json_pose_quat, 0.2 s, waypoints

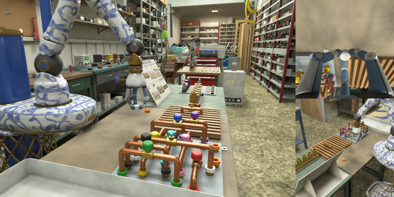R 417 102 81, 0 0 -100, 49 87 0, 20, tips 0 -18 146, 17 10 146, -15 8 146. Base. Camera 738 -719 338, -30 92 -24, 95 31 -1
{"arm": {"position": [0.417, 0.102, 0.081], "rotation": [0.000, -0.255, -0.967, -0.001], "gripper": 0.020, "thumb": [0.000, -0.018, 0.146], "index": [0.017, 0.010, 0.146], "middle": [-0.015, 0.008, 0.146]}, "base": [0.000, 0.000, 0.000]}

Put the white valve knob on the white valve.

{"arm": {"position": [0.451, 0.059, 0.092], "rotation": [-0.002, -0.256, -0.967, 0.001], "gripper": 0.006, "thumb": [0.000, -0.005, 0.140], "index": [0.000, 0.000, 0.136], "middle": [0.001, -0.001, 0.136]}}
